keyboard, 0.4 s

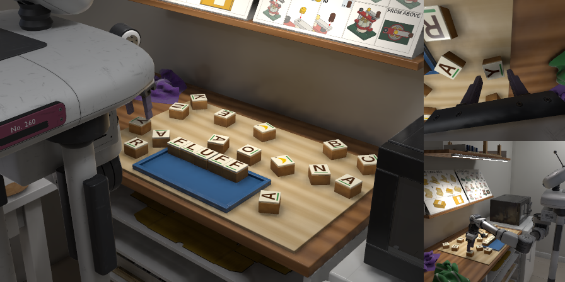R -200 706 1568, 10 98 15, -84 0 54, 54. Base. Camera 1624, 0 45 89, 100 0 0

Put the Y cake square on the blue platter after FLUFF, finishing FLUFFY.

> a1 f6 w1
